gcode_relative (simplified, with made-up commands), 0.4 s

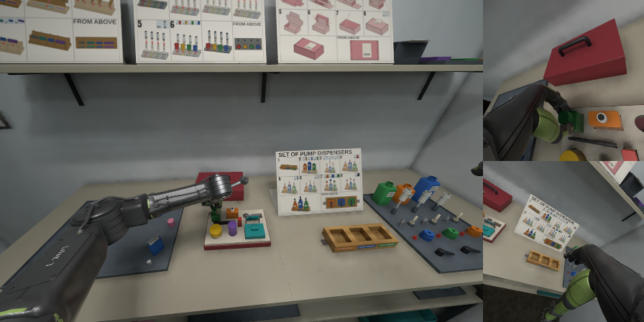R 334 -337 463, -1 0 -100, 100 0 -1, 96, tips 15 -12 123, 21 106 124, 4 106 125, -13 107 122, -28 104 102. L 571 203 89, 0 -1 -100, -74 -68 0, 19, tips 15 -30 124, 23 -63 125, 6 -65 125, -10 -43 56, -22 -42 51. Base. Head 10 30. Camera 112 13 606, 85 15 -51, 17 -99 0

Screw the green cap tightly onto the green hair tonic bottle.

T1 G91 G1 X-0.2 Y0.3 Z0.2
T2 G91 G1 X-1.5 Y0.8 Z0.6 A-0.1 B0.0 C-36.8 S4.2
T2 M100 (thumb) -0.6 2.1 1.0
T2 M100 (index) 0.8 -1.6 0.2
T2 M100 (middle) 0.1 -1.2 0.3
